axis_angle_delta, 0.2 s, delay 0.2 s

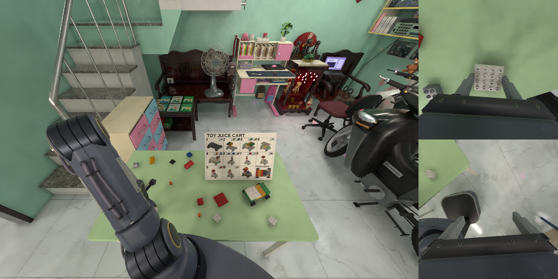R 220 -440 1016, 0 0 -100, -10 -99 0, 110. L 180 431 750, 0 0 -100, -8 -100 0, 63. Base. Camera 47 34 1505, 67 30 -68, 40 -91 0

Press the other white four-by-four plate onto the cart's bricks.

right position: 0.0 -0.1 0.0
left position: 5.1 -7.5 2.4; rotation: -0.01 0.00 -1.00 5.9; gripper: 5.2
base: 0.0 0.0 0.0
